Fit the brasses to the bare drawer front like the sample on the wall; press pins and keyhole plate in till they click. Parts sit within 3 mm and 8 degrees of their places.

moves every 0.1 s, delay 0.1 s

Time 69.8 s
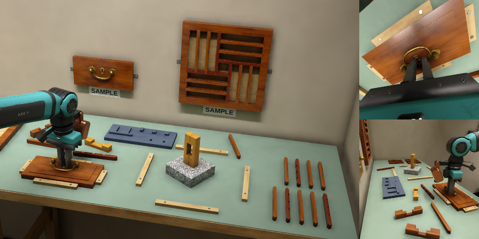C527 R415720587500600500410500543023

hold
R501499499
R500497497
R500495496
R499493495
R500494496
R500496497
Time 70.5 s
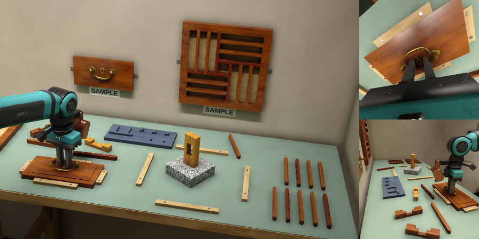C527 R415719586500600500410500544022

hold
hold
hold
R500499499500500500478
hold
hold
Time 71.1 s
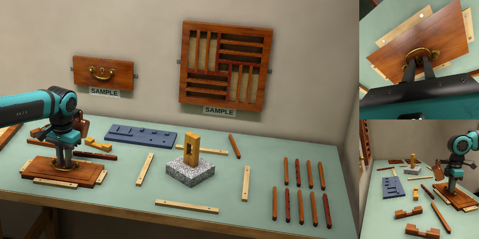C527 R415718586500600500410500544011

hold
R500501499
R500504499
R500507499
R500508499
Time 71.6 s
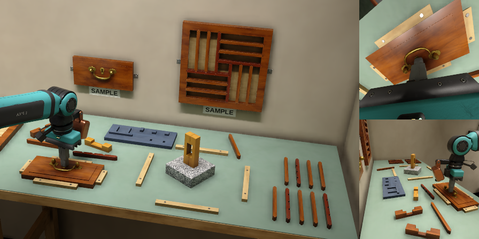C527 R415719586500600500410500544000

R500510499
R500513499
R500514499
hold
R500514499
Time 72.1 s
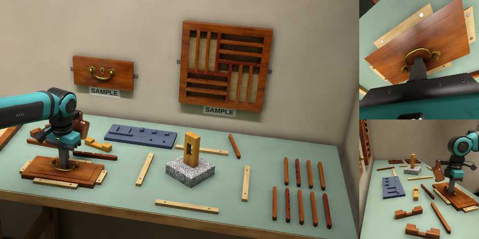C527 R415719586500600501410500544000

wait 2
R500508499
R500500499500499500516
R499486496
R497469493500500500540
R495452489
R493444486500500500525
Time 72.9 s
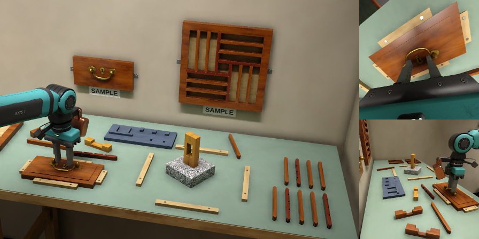C527 R414714585500600500410500543041

R493444485
R494448486500500500509
R495459489
R497472492
R498485496
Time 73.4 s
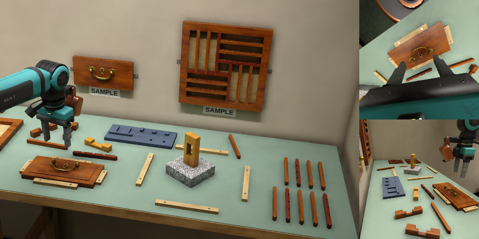C527 R411693580500600501410500543070

R500493498
R500497499
hold
R500499499
hold
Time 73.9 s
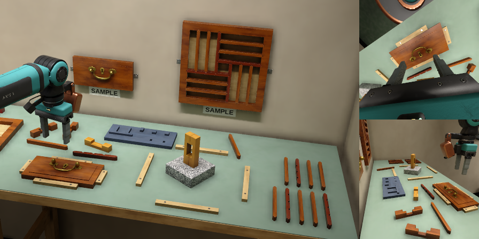C527 R411691579500600500410500543070

hold
hold
hold
hold
hold
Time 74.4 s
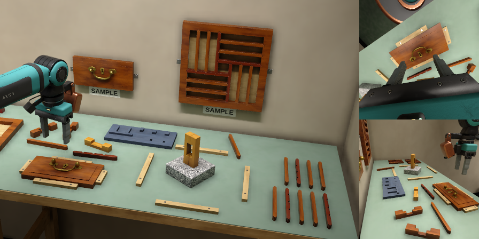C527 R411691579500600500410500543070

done
